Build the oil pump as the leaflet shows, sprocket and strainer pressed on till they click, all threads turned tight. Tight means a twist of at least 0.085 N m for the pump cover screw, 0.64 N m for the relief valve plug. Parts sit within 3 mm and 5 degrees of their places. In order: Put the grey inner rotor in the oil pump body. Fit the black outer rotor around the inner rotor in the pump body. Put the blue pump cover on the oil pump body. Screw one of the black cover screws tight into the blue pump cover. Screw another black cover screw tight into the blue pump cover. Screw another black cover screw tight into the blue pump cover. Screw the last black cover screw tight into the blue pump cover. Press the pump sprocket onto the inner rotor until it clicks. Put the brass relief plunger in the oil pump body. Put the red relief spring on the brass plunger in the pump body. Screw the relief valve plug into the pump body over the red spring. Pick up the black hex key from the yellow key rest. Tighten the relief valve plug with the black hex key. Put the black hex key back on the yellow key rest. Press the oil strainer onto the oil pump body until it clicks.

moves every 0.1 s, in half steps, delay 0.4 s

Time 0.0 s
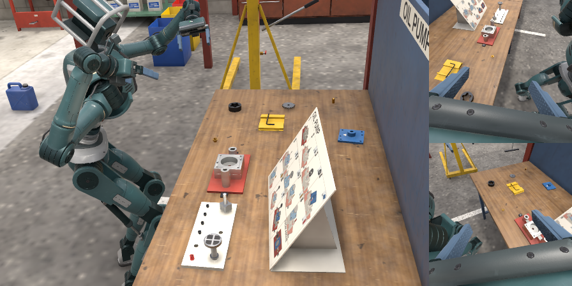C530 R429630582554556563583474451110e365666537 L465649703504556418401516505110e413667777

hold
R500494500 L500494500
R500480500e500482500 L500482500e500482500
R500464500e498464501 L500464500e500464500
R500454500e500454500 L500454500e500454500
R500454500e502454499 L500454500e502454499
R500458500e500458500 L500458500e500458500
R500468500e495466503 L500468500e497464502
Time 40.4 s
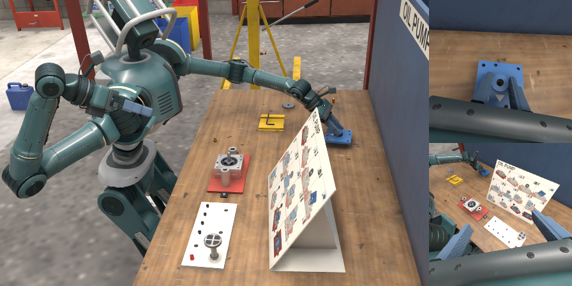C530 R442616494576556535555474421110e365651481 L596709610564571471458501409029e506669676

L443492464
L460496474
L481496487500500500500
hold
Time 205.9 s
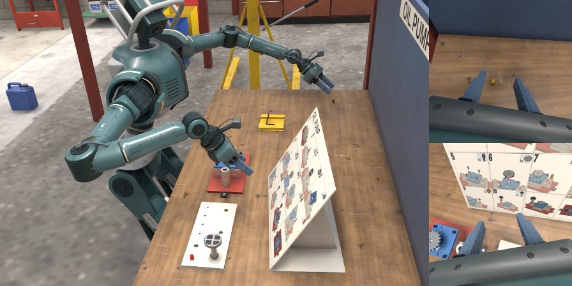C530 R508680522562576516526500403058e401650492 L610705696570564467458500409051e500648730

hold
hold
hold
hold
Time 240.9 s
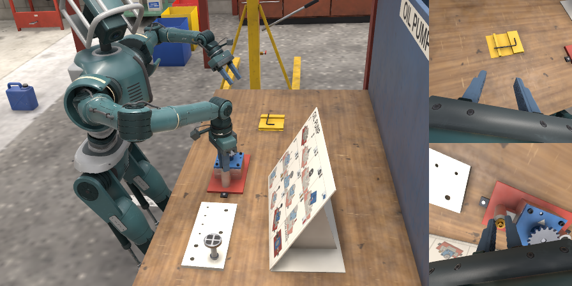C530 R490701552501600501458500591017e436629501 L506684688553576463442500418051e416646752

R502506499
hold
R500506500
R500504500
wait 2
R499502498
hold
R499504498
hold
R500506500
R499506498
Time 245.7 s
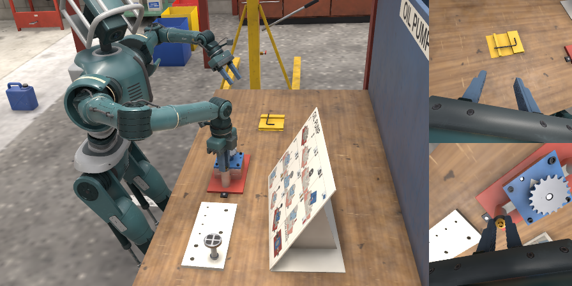C530 R490701553501600501563499578017e436628501 L506684688553576463442500418051e416646752

R498500494500616500500
R497500495498614501500
R497500495500616503500e501488504
R497500495500614503500
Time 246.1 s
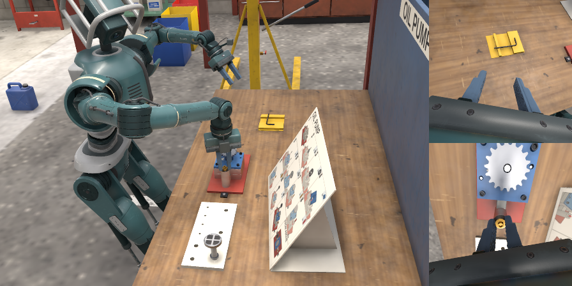C530 R490701553501600502600499503017e436627502 L506684688553576463442500418051e416646752

R497500495500612503500
R495500496500614503500e501488504
R495500496501614502500
R495500496502616503500
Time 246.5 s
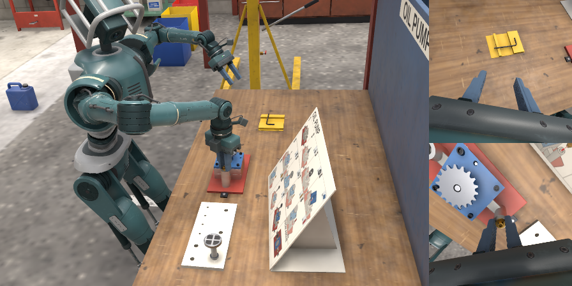C530 R490701553502600502567500425017e436624502 L506684688553576463442500418051e416646752

R495500496502614503500e501488504
R495500496501614502500
R494500499501614502500e500500500
R494500499502614503500
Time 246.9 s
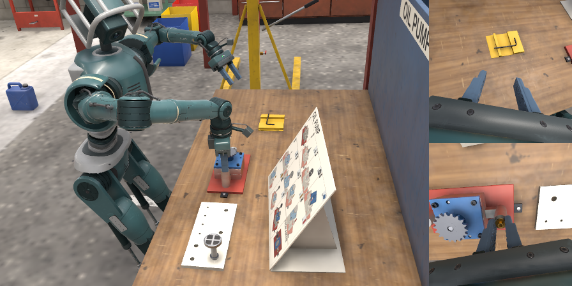C530 R491701552502600501487501401017e436622503 L506684688553576463442500418051e416646752

R496500498502614503500
R496500498501614502500
R497500500501616502500
R497500500501606502500
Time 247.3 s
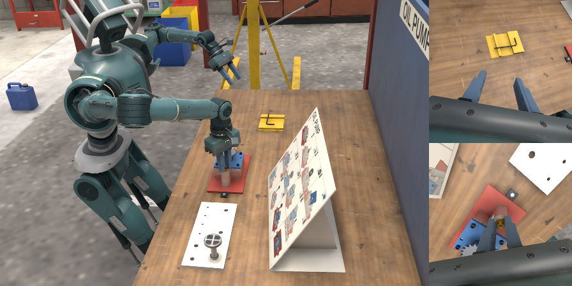C530 R490701552502600501416502446017e437621504 L506684688553576463442500418051e416646752

R497500500500566503500
R497500500500524503500
hold
hold
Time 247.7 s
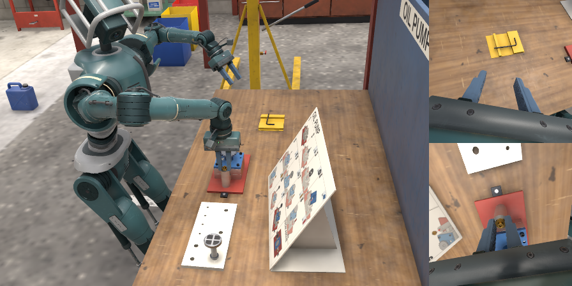C530 R490701552502600501404501528017e436620504 L506684688553576463442500418051e416646752

R499500498500450500510
R499500498500400500507
R497500500498384501500e500508497
R501500502500382500500
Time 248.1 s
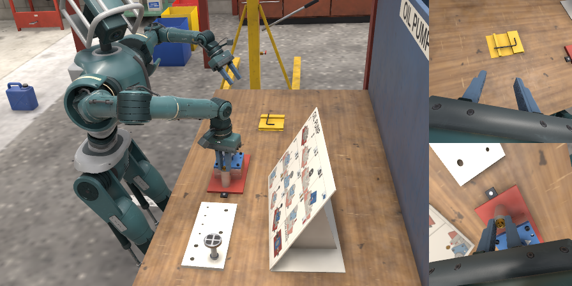C530 R490701552502600501412501547017e437619504 L506684688553576463442500418051e416646752

R501500502500384500500
R500500500499386498500
R500500500499386498500e499506498
R500500500499382498500
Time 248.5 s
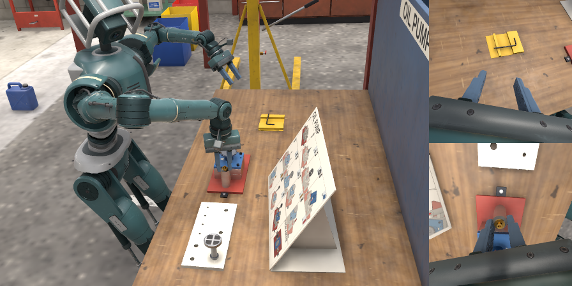C530 R490701552501600501402501478024e436621504 L506684687553576463442500418051e416646752

R500500500499382498500
R500500500500384500500
R500500500500384500500e502506499
R500500500499384498500
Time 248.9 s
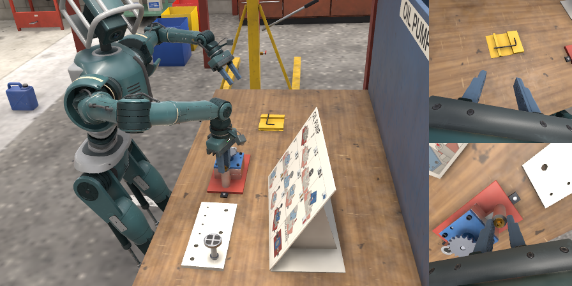C530 R490701552501600501455502411024e436624503 L506684688553576463442500418051e416646752

R500500500499384498500
R500500500500384500500
R500500500500384500500e499504498
R500500500499382498500
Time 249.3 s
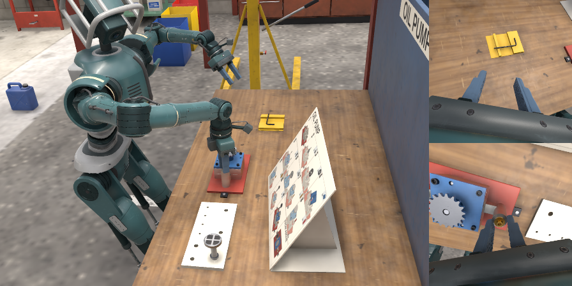C530 R490701552501600501541501409024e436626502 L506684688553576463442500418051e416646752

R500500500499384498500
R500500500499384498500
R500500500500382500500e500502500
R500500500498386501500
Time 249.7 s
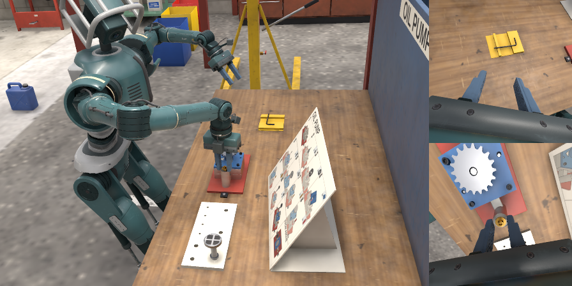C530 R490701552501600501597499474024e436627501 L506684688553576463442500418051e416646752

R500500500499384498500
R500502500499384498500
R500500500500386500500e499500498
R500500500498402501476
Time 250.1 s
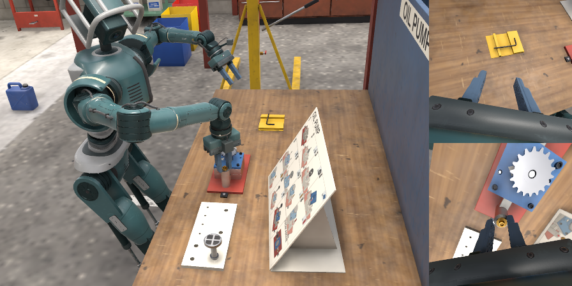C530 R490701552501600501581498559024e436629501 L506684688553576463442500418051e416646752

R500500500500482500500
R500500500500568500500
R500500497500612500500
R500500497500620500500e498488501
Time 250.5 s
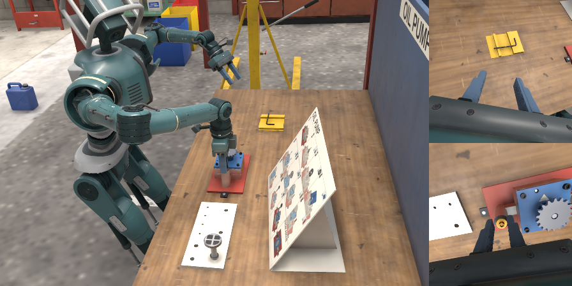C530 R490701552501600501508498600024e436630500 L506684688553576463442500418051e416646752

R499500496501618502500
R499500496501620502500
R499500496500620500500
R499500496500620500500e498488501
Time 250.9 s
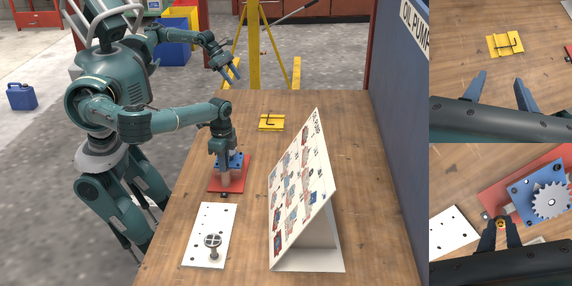C530 R490701553501600501553498585017e436630501 L506684688553576463442500418051e416646752

R498500494501618502500
R497500495500620503500
R497500495500620503500e500490503
R497500495500620503500
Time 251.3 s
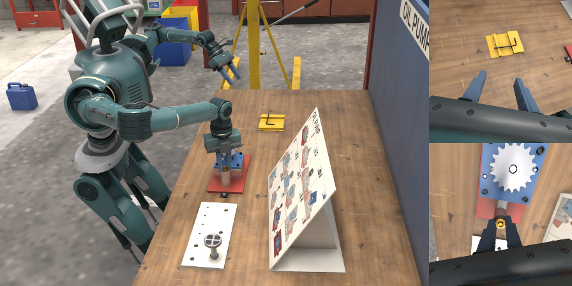C530 R490701553501600501599498512017e436629501 L506684688553576463442500418051e416646752

R497500495500620503500
R495500496500620503500e498488501
R495500496500620503500
R495500496501620502500
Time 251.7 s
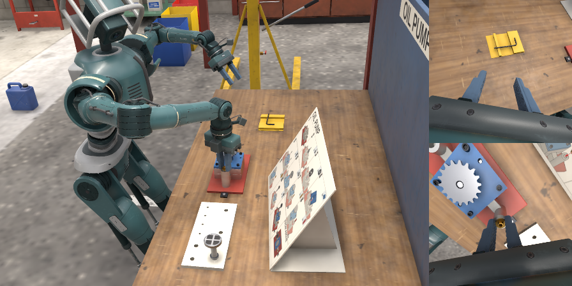C530 R490701553502600502572500431017e436627501 L506684688553576463442500418051e416646752

R495500496501618502500e500488503
R495500496502618503500
R496500498502618503500
R496500498501618502500e501490504
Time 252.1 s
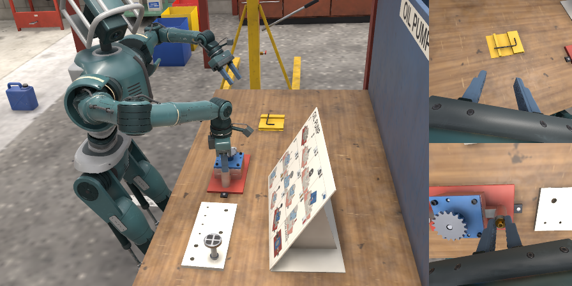C530 R490701552502600501491501400017e436625502 L506684688553576463442500418051e416646752

R496500498501620502500
R496500498501618502500e499484506
R496500498501620502500
R497500500501612502500
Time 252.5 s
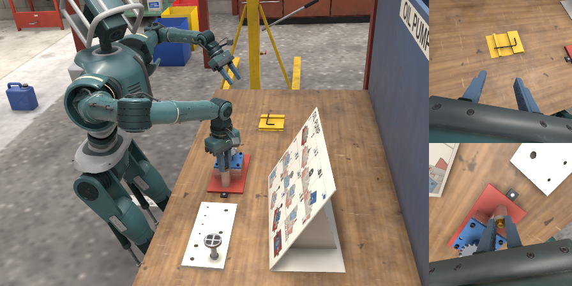C530 R490701552502600501417502444017e436623503 L506684688553576463442500418051e416646752

R497500500501570502500
R499500498501526502500
hold
hold
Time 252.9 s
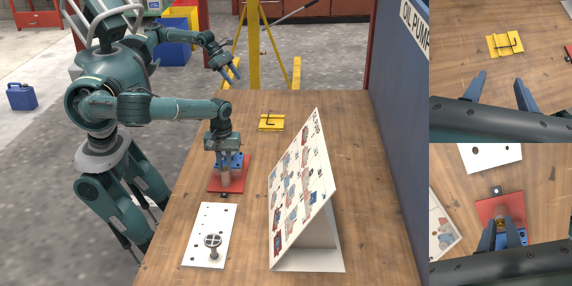C530 R490701552502600501404501528017e436620504 L506684688553576463442500418051e416646752

R499500498498452501510
R499500498498402501507
R500500500500386500500e499508496
R500500500500382500500
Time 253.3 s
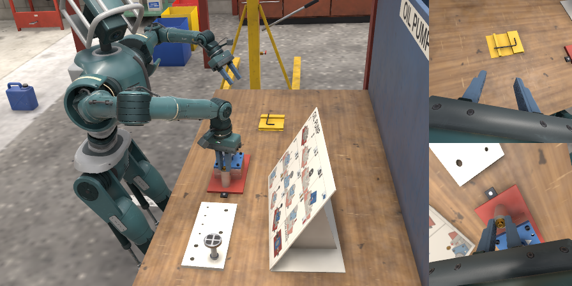C530 R490701552502600501412501548017e437620504 L506684688553576463442500418051e416646752

R498500501499384498500
R500500500499384498500
R500500500499384498500e499506498
R500500500500382500500
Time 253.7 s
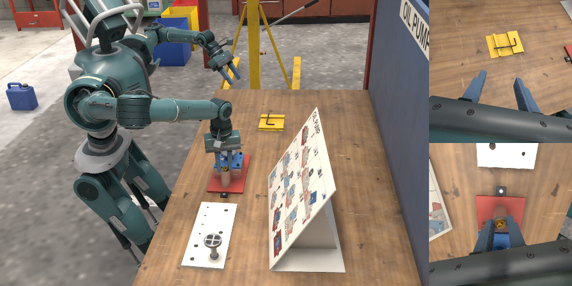C530 R490701552501600501402501480024e436621504 L506684688553576463442500418051e416646752

R501500502500382500500
R500500500499386498500
R500500500499384498500e502506499
R500500500499382498500
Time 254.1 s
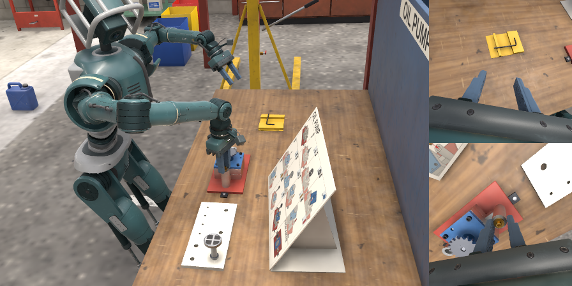C530 R490701552501600501454502411024e436624503 L506684688553576463442500418051e416646752

R500500500500382500500
R500500500498384501500
R500500500499382498500e500504500
R500500500499384498500
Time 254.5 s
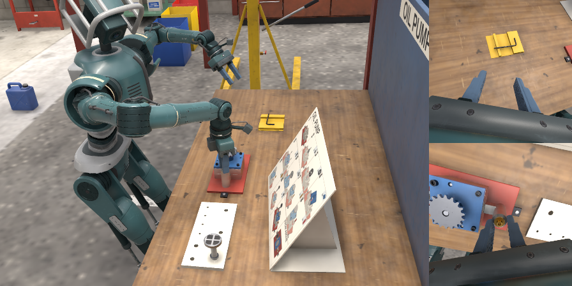C530 R490701552501600501539501408024e436626502 L506684688553576463442500418051e416646752

R500500500500382500500
R500500500500382500500
R500500500500384500500e499502498
R500500500499386498500
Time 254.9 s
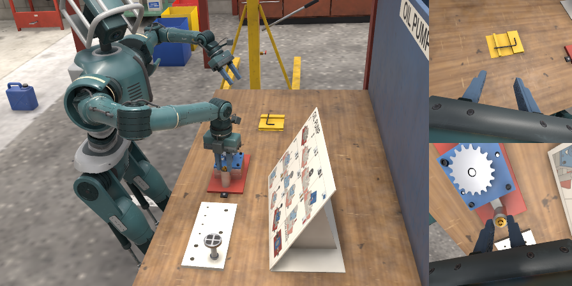C530 R490701552501600501596499472024e436628501 L506684688553576463442500418051e416646752

R500500500499384498500
R500502500498382501500
R500500500500382500500e500500500
R500500500500400500476
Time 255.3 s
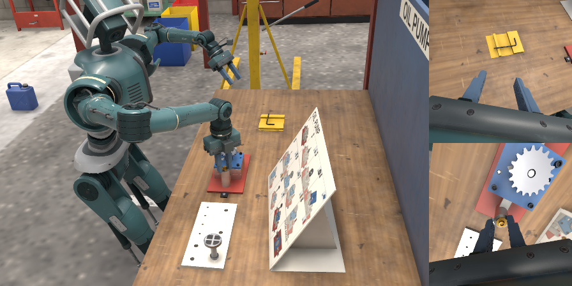C530 R490701552501600501582498557024e436629501 L506684688553576463442500418051e416646752

R500500500500482500500
R499500498500570500500
R499500498500610500500
R499500498500618503500e502490503
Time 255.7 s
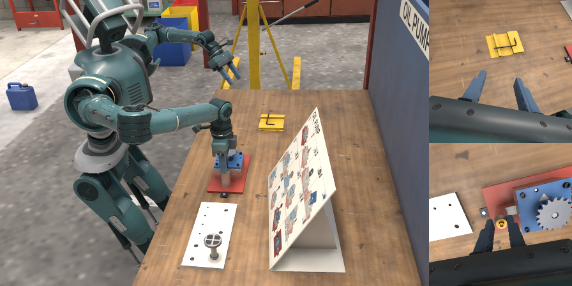C530 R490701552501600501509498600024e436630500 L506684688553576463442500418051e416646752

R499500496501620502500
R499500496500620500500
R499500496498618501500e498488501
R498500497501620502500
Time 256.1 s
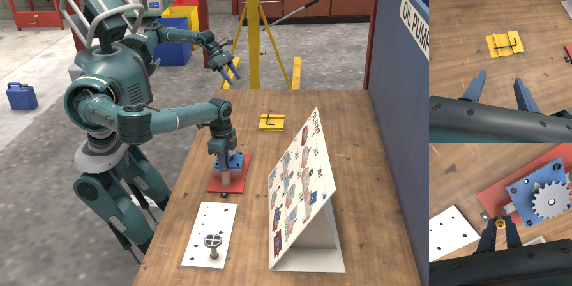C530 R490701553501600501554498584017e436630500 L506684688553576463442500418051e416646752

R498500497501620502500
R497500495500620503500
R497500495500620503500e500486503
R497500495500620503500
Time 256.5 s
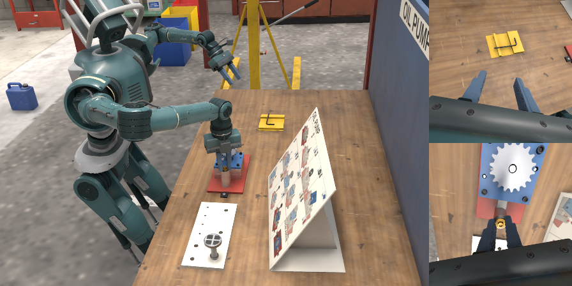C530 R490701553501600501599498511017e436628501 L506684688553576463442500418051e416646752

R497500495500618503500
R495500496500620503500
R495500496500618503500e501488504
R495500496502620503500
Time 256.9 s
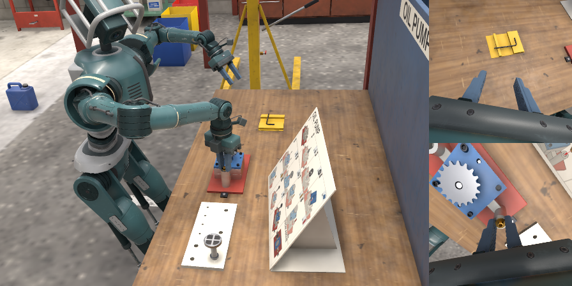C530 R490701553502600502571500430017e436627501 L506684688553576463442500418051e416646752

R495500496502618503500
R496500498501618502500e501488504
R496500498501618502500
R496500498501620502500
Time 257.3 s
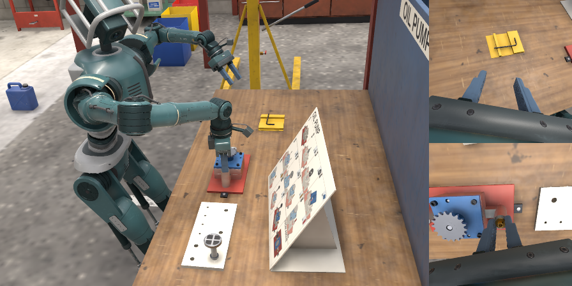C530 R490701552502600501490501401017e436625502 L506684688553576463442500418051e416646752

R496498498501618502500e501486504
R496498498501618502500
R496498498501620502500
R497498500501612502500e500486507
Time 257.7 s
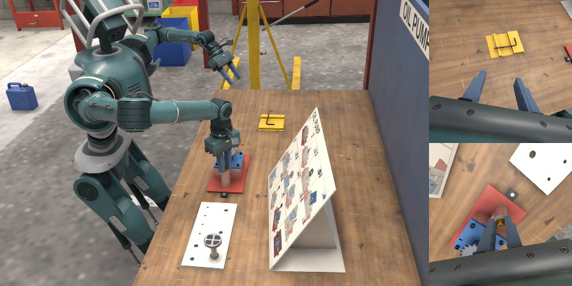C530 R490701552502600501416502446017e436623503 L506684688553576463442500418051e416646752

R497498500501568502500
R499498498500524503500
hold
hold
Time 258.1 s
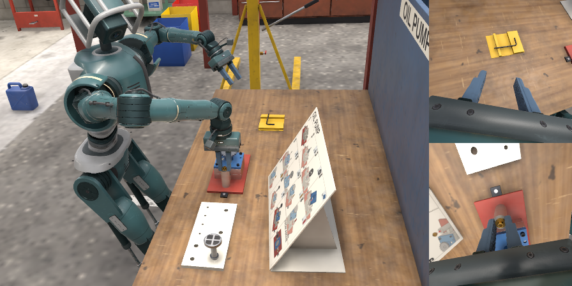C530 R490701552502600501405501531017e436621504 L506684688553576463442500418051e416646752

R499498498500452500510
R499498498500402500507
R499498498500384500500
R500500500499384498500e499508496
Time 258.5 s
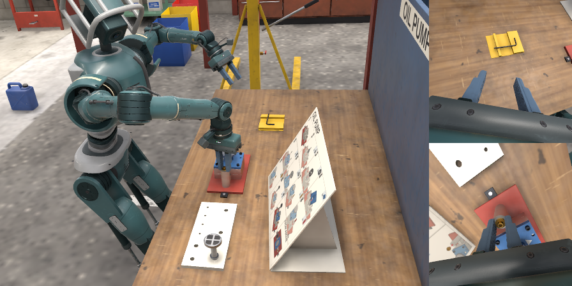C530 R490701552501600501413501549017e437619505 L506684688553576463442500418051e416646752

R498502501499384498500
R498500501499382498500
R500500500498382501500
R500500500498384501500e502508499
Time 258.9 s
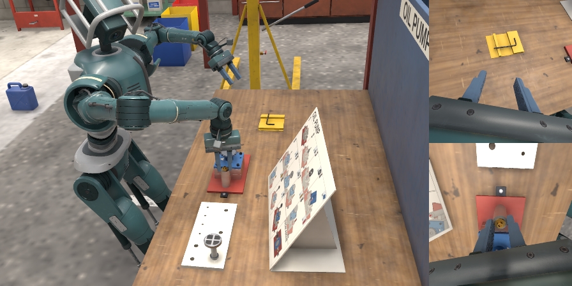C530 R490701552501600501402501481024e436622503 L506684688553576463442500418051e416646752

R500500500499384498500
R500500500500382497500
R500500500500384500500e498504497
R500500500500384500500
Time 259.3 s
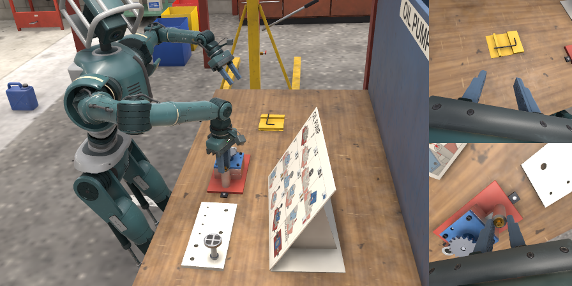C530 R490701552501600501452501412024e436624502 L506684688553576463442500418051e416646752

R501500502499382498500
R500500500499382498500
R500500500500382500500e499502498
R500500500500384500500
